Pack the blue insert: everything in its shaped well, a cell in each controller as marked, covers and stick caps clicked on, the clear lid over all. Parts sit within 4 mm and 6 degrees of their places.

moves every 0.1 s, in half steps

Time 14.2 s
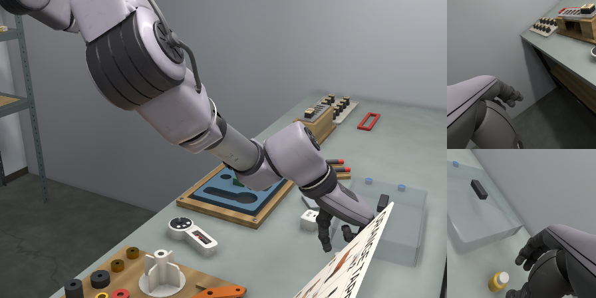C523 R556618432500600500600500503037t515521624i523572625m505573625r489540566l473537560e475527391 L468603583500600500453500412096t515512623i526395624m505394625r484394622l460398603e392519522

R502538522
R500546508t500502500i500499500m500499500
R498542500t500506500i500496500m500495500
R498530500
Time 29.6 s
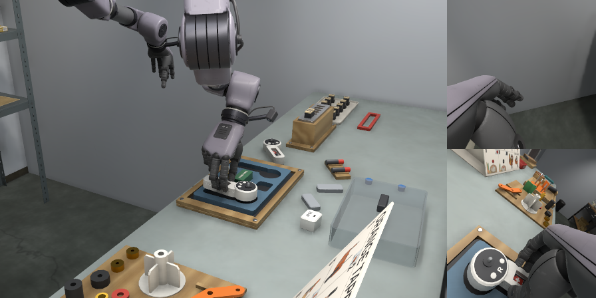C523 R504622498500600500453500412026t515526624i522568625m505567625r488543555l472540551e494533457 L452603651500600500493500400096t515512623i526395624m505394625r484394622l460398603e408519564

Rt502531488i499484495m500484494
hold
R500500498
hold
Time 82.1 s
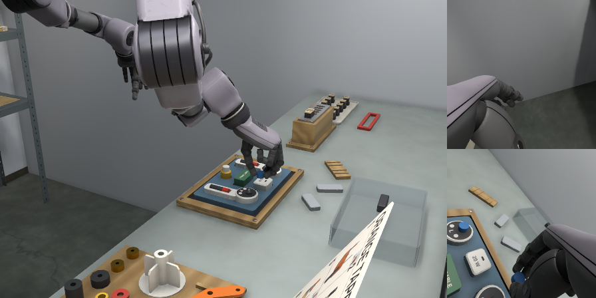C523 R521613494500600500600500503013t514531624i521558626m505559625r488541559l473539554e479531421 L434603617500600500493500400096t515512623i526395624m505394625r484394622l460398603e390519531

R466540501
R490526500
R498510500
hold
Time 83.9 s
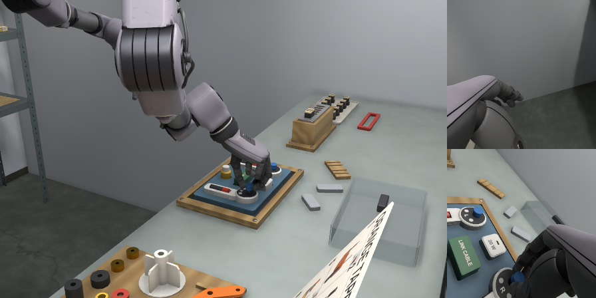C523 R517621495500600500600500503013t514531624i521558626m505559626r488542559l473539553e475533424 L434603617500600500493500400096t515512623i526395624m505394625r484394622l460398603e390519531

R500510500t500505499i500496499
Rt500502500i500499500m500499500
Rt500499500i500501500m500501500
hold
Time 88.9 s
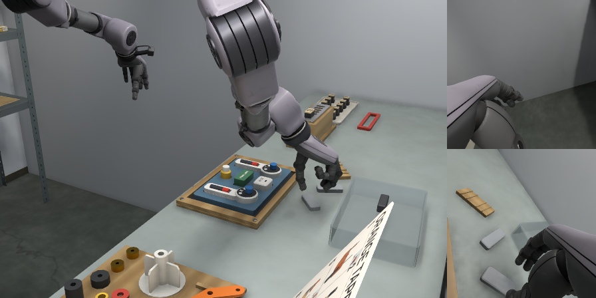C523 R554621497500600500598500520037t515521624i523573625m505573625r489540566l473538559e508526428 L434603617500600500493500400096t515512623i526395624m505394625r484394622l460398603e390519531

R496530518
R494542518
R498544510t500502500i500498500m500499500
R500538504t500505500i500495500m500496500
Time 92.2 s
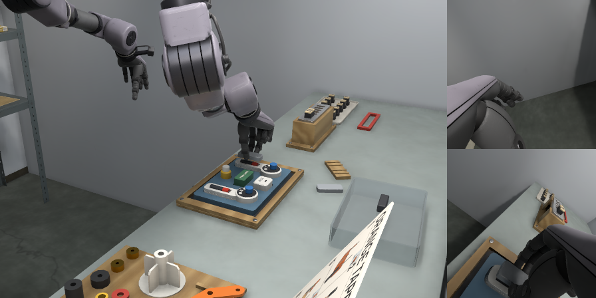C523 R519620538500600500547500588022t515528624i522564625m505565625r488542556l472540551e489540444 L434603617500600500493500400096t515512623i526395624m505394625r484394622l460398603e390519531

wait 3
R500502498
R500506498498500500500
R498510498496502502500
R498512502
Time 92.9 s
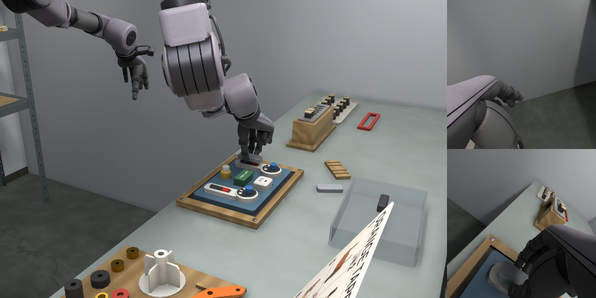C523 R519621537499600499548501588022t515528624i522564625m505565625r488542556l472540551e489540444 L434603617500600500493500400096t515512623i526395624m505394625r484394622l460398603e390519531

R500512500
R502512500
R500510500t500507498i500496499m500498499
Rt500501500i500499500m500499500
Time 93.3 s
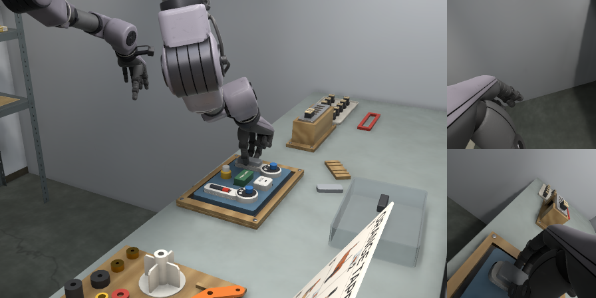C523 R519624537499600499548502588023t515528624i522565625m505565625r488542556l472540551e488541446 L434603617500600500493500400096t515512623i526395624m505394625r484394622l460398603e390519531

R500500500t500499500i500501500m500501500
hold
Rt500499500i500501500m500501500
Ri500501500m500501500
Rt500496500i500504500m500504500
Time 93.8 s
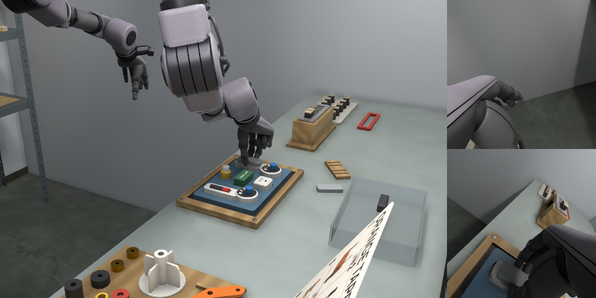C523 R519624537499600499548502588026t515526624i522566625m505567625r488542556l472540551e488541446 L434603617500600500493500400096t515512623i526395624m505394625r484394622l460398603e390519531

Rt500497500
Ri500503500m500502500r500499504l500499503
Rm500501500r500499505l500498505
Ri500501500r500499505l500498505
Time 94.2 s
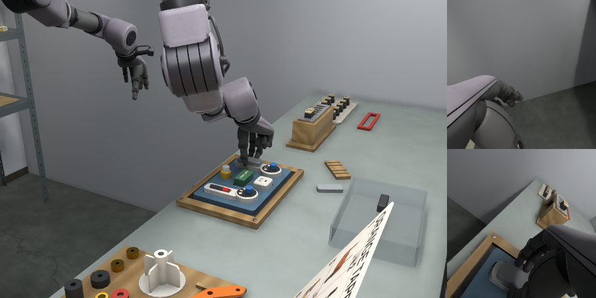C523 R519624537499600499548502588032t515523624i523570625m505570625r488542558l473539553e488541446 L434603617500600500493500400096t515512623i526395624m505394625r484394622l460398603e390519531

Rr500499505l500499504
Rr500499505l500500503
hold
hold
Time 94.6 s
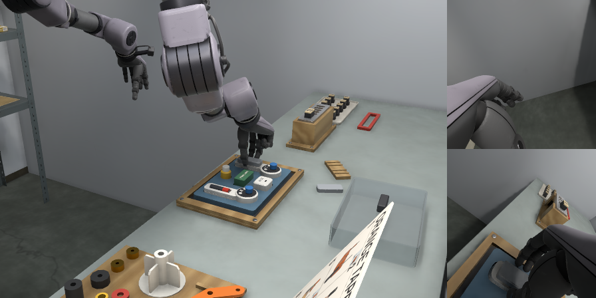C523 R519624537499600499548502588033t515523624i523571625m505571625r489540565l473538559e488541446 L434603617500600500493500400096t515512623i526395624m505394625r484394622l460398603e390519531

R500492500502500498500
R500482500504500498500
R504478504
R510482510
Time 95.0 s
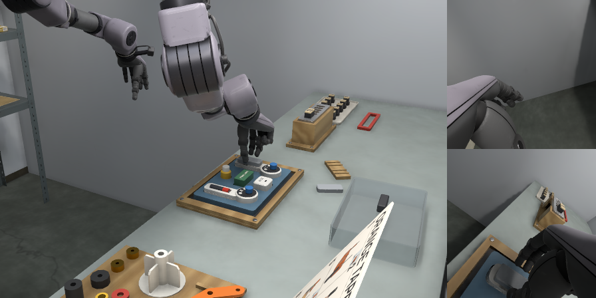C523 R519621537500600500548500588033t515523624i523571625m505571625r489540566l473538559e489540444 L434603617500600500493500400096t515512623i526395624m505394625r484394622l460398603e390519531

R518490522
R522498530
R518506524
R506512510
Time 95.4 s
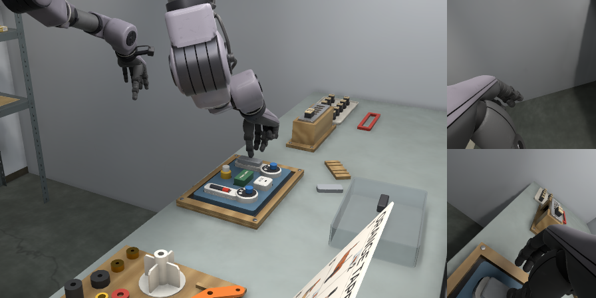C523 R523620543500600500548500588033t515523624i523571625m505571625r489540566l473538559e491541448 L434603617500600500493500400096t515512623i526395624m505394625r484394622l460398603e390519531

R500520498
R498524498
R498526496
hold
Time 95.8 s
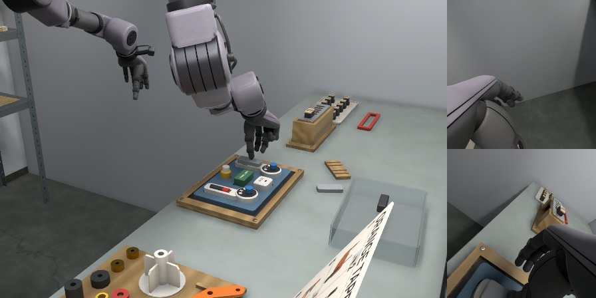C523 R523621544500600500548500588036t514520624i523571625m505571625r489540566l473538559e491541450 L435603617500600500493500400096t515512623i526395624m505394625r484394622l460398603e390519531

Rt501504500
Rt502504500
R500518490502500498500t502504500
R508500486502494498500t502505501
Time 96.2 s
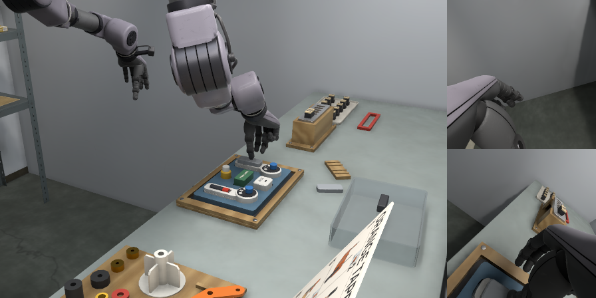C523 R523621543499600499548501588035t514521624i523571625m505571625r489540566l473538559e491541450 L435603617500600500493500400096t515512623i526395624m505394625r484394622l460398603e390519531

R524480478502488496500
R557466467504482496500
R585462455504476498500t499498500i500501500m500501501
R601474446502474500500t499496500i500502500m500502501
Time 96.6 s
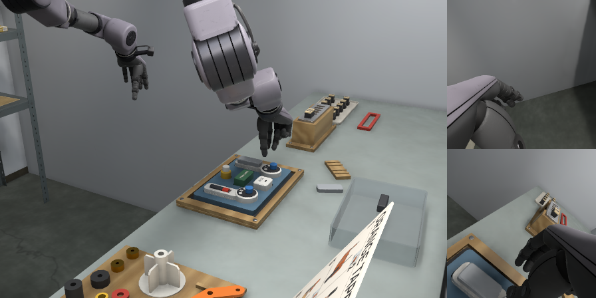C523 R533616537500600500537500593031t516525625i523571625m505571625r489540566l473538559e504535443 L434603617500600500493500400096t515512623i526395624m505394625r484394622l460398603e390520531

R605486444500472500500m500502500
R603498446500472500500
R603504446500472500500
R589508453500478500500
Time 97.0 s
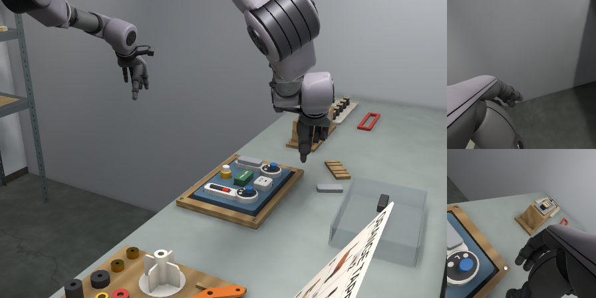C523 R555615525500600500517500599036t515522625i523573625m505573625r489540566l473538559e525521440 L434603617500600500493500400096t515512623i526395624m505394625r484394622l460398603e390519531

R575512459500482500500
R565516465498484500500
R550524473498484500500
R536532481500486500500
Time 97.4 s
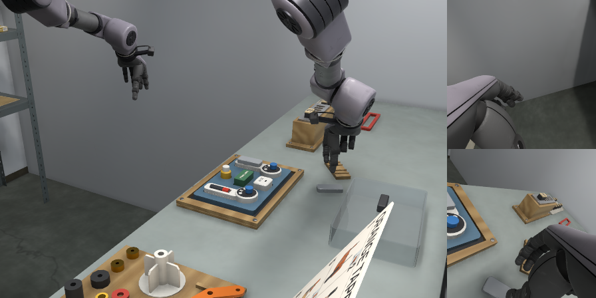C523 R569618518501600500505500600037t515521625i523573625m505573625r489540566l473538559e534514446 L434603617500600500493500400096t515512623i526395624m505394625r484394622l460398603e390519531

R516524490500492502500
R504510496500496502500
hold
R500500500
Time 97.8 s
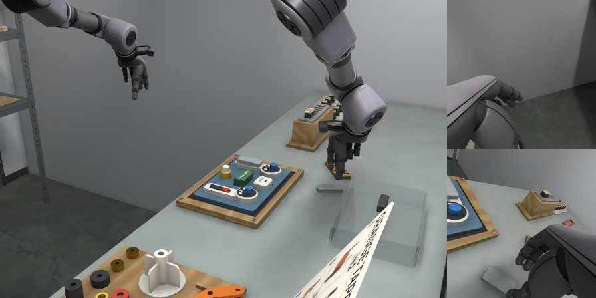C523 R572621516500600501501499600037t515521625i523573625m505573625r489540566l473538559e535516450 L434603617500600500493500400096t515512623i526395624m505394625r484394622l460398603e390519531

R498502502
R490514502
R484530502
R484542502
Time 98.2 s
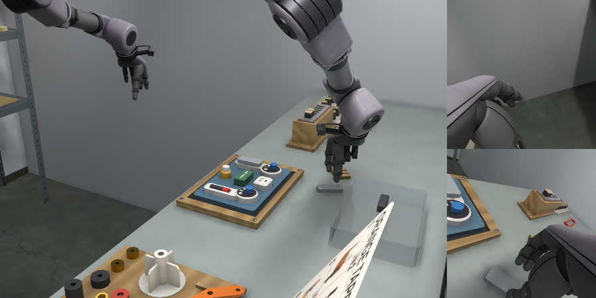C523 R570624517500600500501500600037t515521625i523573625m505573625r489540566l473538559e533518451 L434603617500600500493500400096t515512623i526395624m505394625r484394622l460398603e390519531

R492544502t500504499i500498500m500499500
R496538502t500507500i499495500m500495500
R498530502t500506500i500495500
R500516500t500504500i499495500m500495500
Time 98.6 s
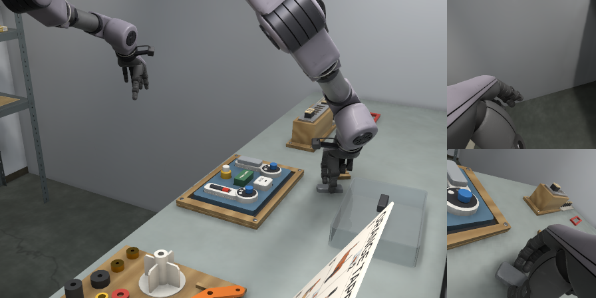C523 R569632517500600501501499600027t515527625i522568625m505569625r489540566l473538559e529524459 L434603617500600500493500400096t515512623i526395624m505394625r484394622l460398603e390519531

Rt500505500i499495500m500495500
Rt500502500i499494500m500495500
Rt500502499i500498499m500499499
Rt500507498i500497499m500498499r500500499l500500499
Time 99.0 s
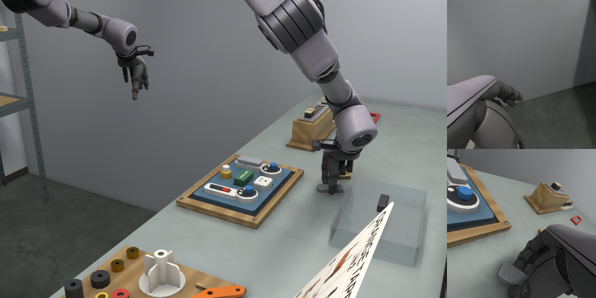C523 R569632517500600500501500600024t515527625i522565626m505566625r489540566l473538559e528524460 L434603617500600500493500400096t515512623i526395624m505394625r484394622l460398603e390519531

Rt501513496i500496498m500497498r500500497l500500497
Rt501513496i500494498m500495498
Rt501513497i499493498r500500497l500500498
Rt501512497m500494498r500500497l500500498
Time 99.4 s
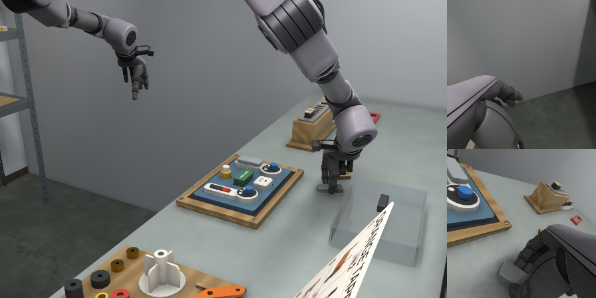C523 R569633517500600500501500600022t515529624i522566625m505566625r489540563l473538556e528524460 L434603617500600500493500400096t515512623i526395624m505394625r484394622l460398603e390519531

R500498500l500500498
R496476498498506500500t502512497r500500497l500500498
R488448496498510498500
R468440490500512498500r500501497l500501498
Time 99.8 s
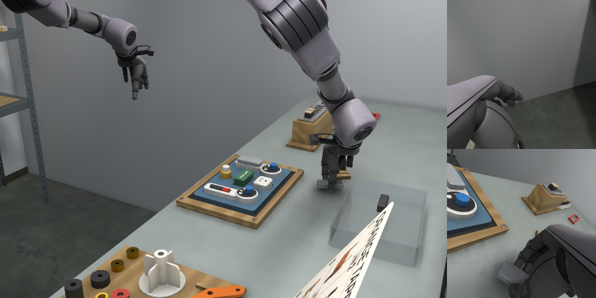C523 R568629517500600499503501600022t515529624i522566625m505566625r489540559l473538554e530521452 L434603617500600500493500400096t515512623i526395624m505394625r484394622l460398603e390519531

R446442489502514500500
R434450487502514502500
R424460487502514502500r500501499l500501499
R418474483502516500500
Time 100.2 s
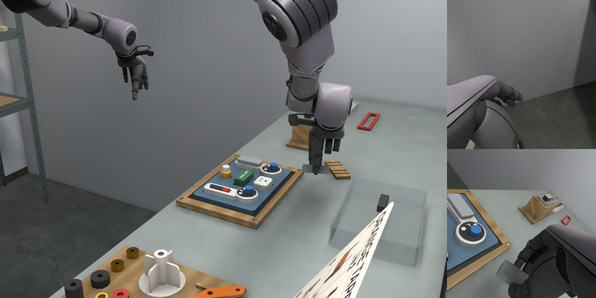C523 R556617514500600499514501599022t515529624i522566625m505566625r488542557l473539552e527516434 L434603617500600500493500400096t515512623i526395624m505394625r484394622l460398603e390519531

R406484481502516500500
R394492474502518500500
R380498472500520500500
R374504470500522500500
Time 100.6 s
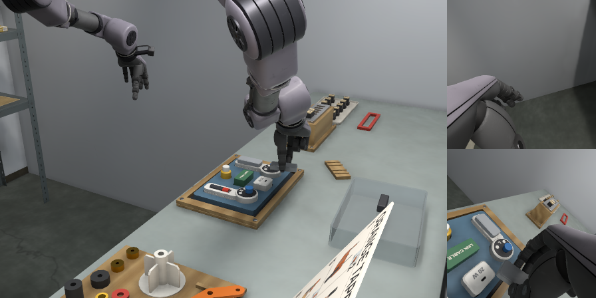C523 R534615509501600500526500596022t515529624i522566625m505566625r488542556l472540552e512519422 L434603617500600500493500400096t515512623i526395624m505394625r484394622l460398603e390519531

R374504472502522500500
R376508470502522502500
R384512472500520502500
R406520479500516500500
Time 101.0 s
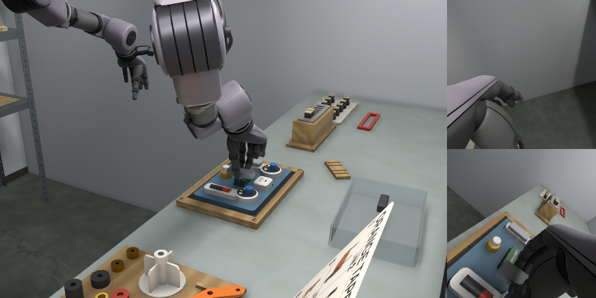C523 R509616503500600500541499591022t515529624i522566625m505566625r488542556l472540552e485524414 L434603617500600500493500400096t515512623i526395624m505394625r484394622l460398603e390519531

R434526485500512500500
R468520494
R490508498500502502500
hold
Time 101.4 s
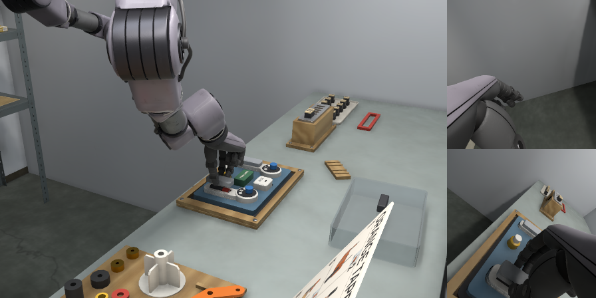C523 R500620501500600500547499589022t515529624i522566625m505566625r488542556l472540552e475526414 L434603617500600500493500400096t515512623i526395624m505394625r484394622l460398603e390519531

hold
R502502500500498502500
R504506498504496508500
R504508496506492516500
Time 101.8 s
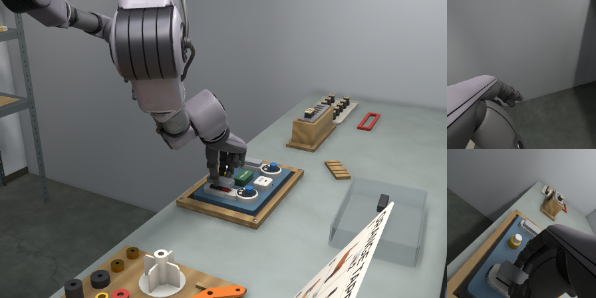C523 R500620501498600502545500589022t515529624i522566625m505566625r488542556l472540552e476526414 L434603617500600500493500400096t515512623i526395624m505394625r484394622l460398603e390519531

R504510496506494512500
R502510500
R498512500
R498512500t501510498i500495499m500496499r500501500l500501499
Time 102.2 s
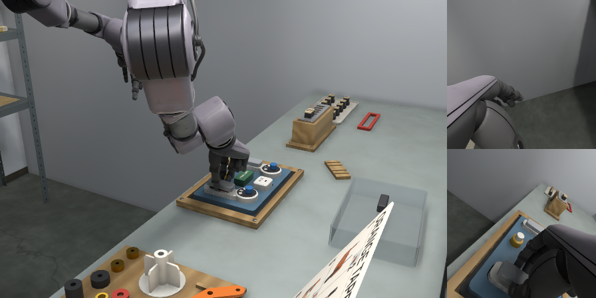C523 R500623501492600504543500590022t515529624i522566625m505566625r488542556l472540552e479526414 L434603617500600500493500400096t515512623i526395624m505394625r484394622l460398603e390519531

R500508500t500504499i500498499m500498499
Rt500499500i500500499m500501500r500499500l500499500
Ri500501500r500499500l500499501
Rm500501500
